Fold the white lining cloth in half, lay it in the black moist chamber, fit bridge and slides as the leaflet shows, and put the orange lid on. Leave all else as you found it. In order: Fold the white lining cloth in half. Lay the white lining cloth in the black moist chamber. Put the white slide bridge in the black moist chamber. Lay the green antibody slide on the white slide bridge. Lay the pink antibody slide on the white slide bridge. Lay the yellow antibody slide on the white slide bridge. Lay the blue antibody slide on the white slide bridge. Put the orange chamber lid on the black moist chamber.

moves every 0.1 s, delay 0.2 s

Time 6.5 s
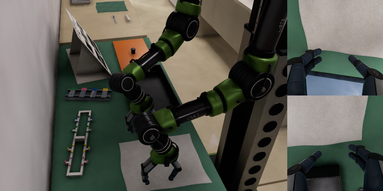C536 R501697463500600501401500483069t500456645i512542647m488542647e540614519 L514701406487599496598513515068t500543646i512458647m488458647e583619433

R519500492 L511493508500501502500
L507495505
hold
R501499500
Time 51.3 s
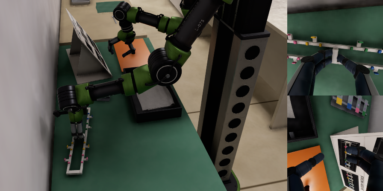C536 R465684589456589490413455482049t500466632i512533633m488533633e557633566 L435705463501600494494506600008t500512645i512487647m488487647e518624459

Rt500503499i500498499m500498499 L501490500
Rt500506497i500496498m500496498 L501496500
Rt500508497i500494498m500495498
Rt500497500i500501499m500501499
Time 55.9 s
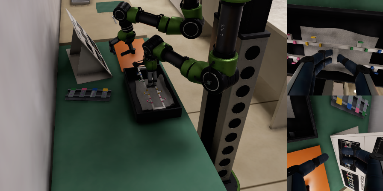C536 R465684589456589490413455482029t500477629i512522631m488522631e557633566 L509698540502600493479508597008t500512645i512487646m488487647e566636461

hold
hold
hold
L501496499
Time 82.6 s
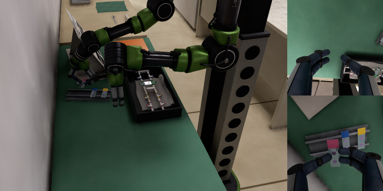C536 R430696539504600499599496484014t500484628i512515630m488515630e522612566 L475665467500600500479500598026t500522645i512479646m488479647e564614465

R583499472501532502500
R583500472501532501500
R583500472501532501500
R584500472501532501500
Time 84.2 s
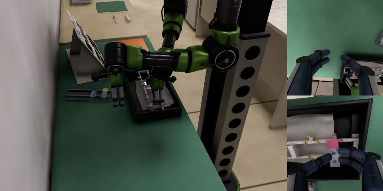C536 R514701510498600503522503403012t500485628i512514630m488514630e537614569 L475665467500600500479500598026t500522645i512479646m488479647e564614465

hold
hold
R502504500500501500500
R503508499500502500500
R503510498
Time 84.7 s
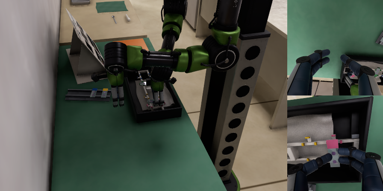C536 R514702510499600503521503402012t500485628i512514630m488514630e536614569 L475665467500600500479500598026t500522645i512479646m488479647e564614465

R502509499
R501507500
R501507500
hold
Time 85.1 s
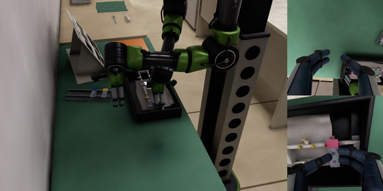C536 R515704509499600503520503402012t500485628i512514630m488514630e536614567 L475665467500600500479500598026t500522645i512479646m488479647e564614465

hold
hold
hold
Rt500501500i500499500
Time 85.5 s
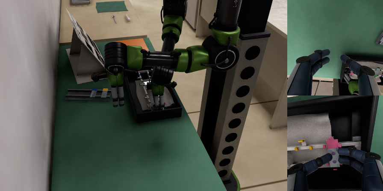C536 R515706509499600503520503402012t500485628i512514630m488514630e536614566 L475665467500600500479500598026t500522645i512479646m488479647e564614465

R500500502t500499501i500501501m500501501
Rt500496502i500504501m500504501
Rt500495502m500505501
Rt500495501i500504500
Rt500495501i500502500m500502500
hold
Rt500497502
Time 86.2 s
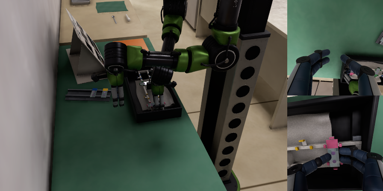C536 R515706509499600503520503402017t500483629i512517631m488518631e536614566 L475665467500600500479500598026t500522645i512479646m488479647e564614465

R501500501
Rt500501500
R501496502
R501491501t500502499
R501484501
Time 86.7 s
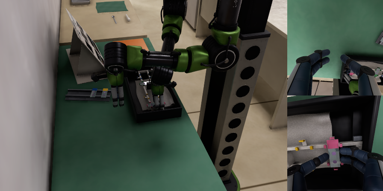C536 R515706510499600503520503402023t500478630i512518630m488519631e536614566 L475665467500600500479500598026t500522645i512479646m488479647e564614465

R500479501499500500500
R500476501498499500500
R501478501496498500500
R501482501495498501500
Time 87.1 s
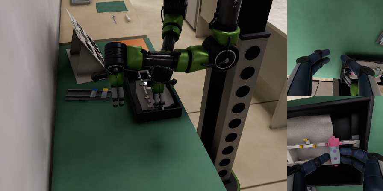C536 R515702510499600503520503402022t500480629i512518630m488519631e536614568 L475665467500600500479500598026t500522645i512479646m488479647e564614465

hold
hold
hold
hold
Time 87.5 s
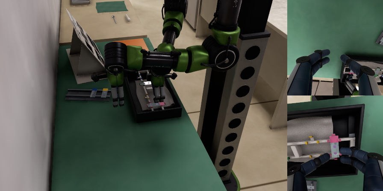C536 R515696510499600498521499402022t500480629i512518630m488519631e538614574 L475665467500600500479500598026t500522645i512479646m488479647e564614465

R491500504500495500500t500496500i500504500m500504500
R480500507500489500500
R465500511500480500500t500497500
R453500514500473499500
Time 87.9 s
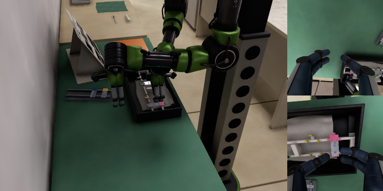C536 R513696510499600498524498403025t500478629i512520630m488520631e538614574 L475665467500600500479500598026t500522645i512479646m488479647e564614465

R443500517499468499500
R436500520499464500500
R433500523500462501500
R433502526500461501500
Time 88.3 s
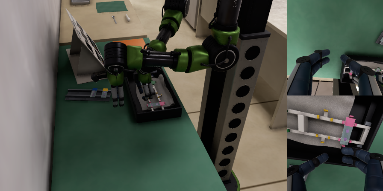C536 R498696514502600497551496414029t500476630i512522631m488522631e539614576 L475665467500600500479500598026t500522645i512479646m488479647e564614465

R435504530500461501500
R437506533500462501500
R441508535500463501500
R446509535500466501500
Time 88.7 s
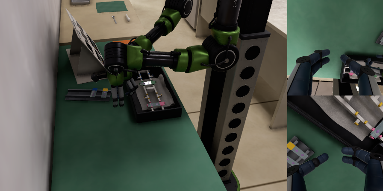C536 R476697522504600497583495444029t500476630i512522631m488523631e541614577 L475665467500600500479500598026t500522645i512479646m488479647e564614465

R454509533500470502500
R463508530500474502500
R472506524500480502500
R480505518500485501500
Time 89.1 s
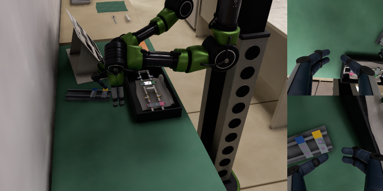C536 R460700532506600499597494475029t500476630i512522631m488523631e541614574 L475665467500600500479500598026t500522645i512479646m488479647e564614465

R488503512500491501500
R494501507500495501500
R498500503
hold
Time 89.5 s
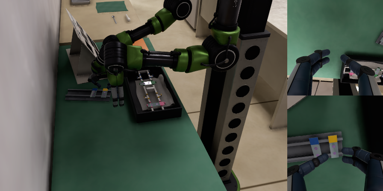C536 R452702539505600500600495495029t500476630i512522631m488523631e539614573 L475665467500600500479500598026t500522645i512479646m488479647e564614465

hold
hold
R501507501
R501515501
R501521501
